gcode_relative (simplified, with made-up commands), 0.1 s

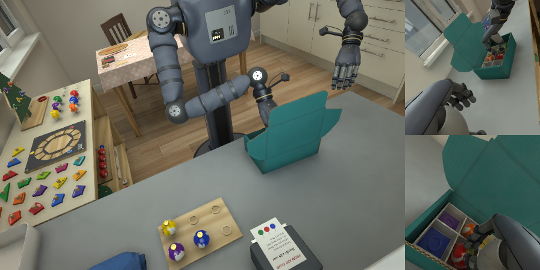R 477 15 823, 6 0 -100, 100 -5 6, 7, tips 15 34 124, 24 54 125, 7 59 125, -10 43 56, -22 42 51. L 424 313 906, 11 -14 -98, -63 76 -17, 50, tips 15 -14 124, 22 -80 125, 4 -79 125, -13 -80 121, -28 -82 109. Base. Camera 997 -373 1410, -74 17 -65, 36 92 -17

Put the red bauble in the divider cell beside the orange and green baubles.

T1 G91 G1 X0.0 Y0.0 Z0.0 A0.0 B0.0 C0.0 S4.4
T1 M100 (thumb) 1.0 -4.0 1.0
T1 M100 (middle) 0.0 2.0 1.0
